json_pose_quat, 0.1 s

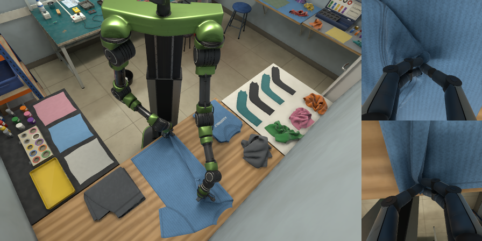R 192 28 807, 1 0 -100, 64 -77 0, 0, tips 0 -7 142, 12 7 144, -12 7 144. L 654 258 818, 10 9 -99, 64 -77 -1, 0, tips 0 5 142, 12 -6 144, -12 -6 144. Base. Camera 919 18 2160, -54 7 -84, 3 100 7
{"right": {"position": [0.192, 0.028, 0.807], "rotation": [0.000, 0.941, 0.339, 0.004], "gripper": 0.000, "thumb": [0.000, -0.007, 0.142], "index": [0.012, 0.007, 0.144], "middle": [-0.012, 0.007, 0.144]}, "left": {"position": [0.654, 0.258, 0.818], "rotation": [0.027, -0.938, -0.338, -0.064], "gripper": 0.000, "thumb": [0.000, 0.005, 0.142], "index": [0.012, -0.006, 0.144], "middle": [-0.012, -0.006, 0.144]}, "base": [0.000, 0.000, 0.000]}

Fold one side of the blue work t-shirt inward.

{"right": {"position": [0.193, 0.027, 0.804], "rotation": [0.000, 0.941, 0.340, 0.004], "thumb": [0.000, 0.010, 0.133], "index": [0.012, -0.006, 0.138], "middle": [-0.012, -0.005, 0.139]}, "left": {"position": [0.656, 0.256, 0.807], "rotation": [0.026, -0.938, -0.338, -0.066], "thumb": [0.000, -0.010, 0.134], "index": [0.012, 0.006, 0.139], "middle": [-0.012, 0.006, 0.139]}}
